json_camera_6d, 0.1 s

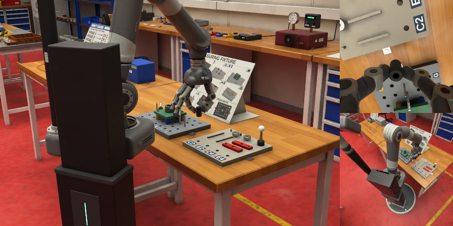R 118 -22 1742, 3 95 31, -97 10 -22, 15, tips 0 -21 175, 30 104 171, 0 17 178, -30 105 172. Base. Camera 674, -3 -95 -32
{"arm": {"position": [0.118, -0.022, 1.742], "rotation": [0.239, 0.294, -0.926, -0.971, 0.104, -0.217], "gripper": 0.015, "thumb": [0.000, -0.021, 0.175], "index": [0.030, 0.104, 0.171], "middle": [0.000, 0.017, 0.178], "ring": [-0.030, 0.105, 0.172]}, "base": [0.000, 0.000, 0.000]}

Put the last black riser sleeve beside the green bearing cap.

{"arm": {"position": [0.085, -0.043, 1.792], "rotation": [0.363, 0.285, -0.887, -0.931, 0.138, -0.337], "gripper": 0.000, "thumb": [0.000, -0.009, 0.171], "index": [0.030, 0.095, 0.175], "middle": [0.000, -0.001, 0.170], "ring": [-0.030, 0.098, 0.175]}, "base": [0.000, 0.000, 0.000]}
